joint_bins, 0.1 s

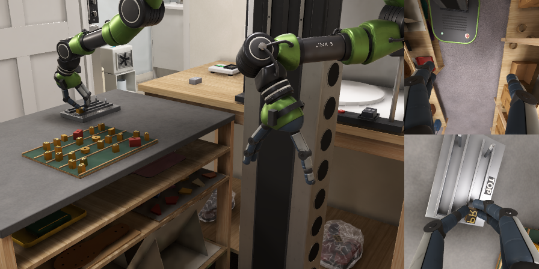R joints 81 18 54 -6 -40 157, 108 -735 49, -36 4 -93, -46 86 21, 9, tips 0 -13 145, 12 10 145, -12 16 147. L joints -35 -32 118 -34 -109 -60, 224 189 139, 0 0 -100, 0 100 0, 126, tips 0 75 145, 12 -74 147, -12 -74 147. Torso joints 838. Base. Camera 955 643 533, -69 -63 -36, -68 74 0

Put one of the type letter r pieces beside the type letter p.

128 128 128 128 128 128 0 128 128 128 128 128 128 128 128 128 128 128 128 128 128 128 255 128 128 128 128 128 128 128 128 128 128 128 128 128
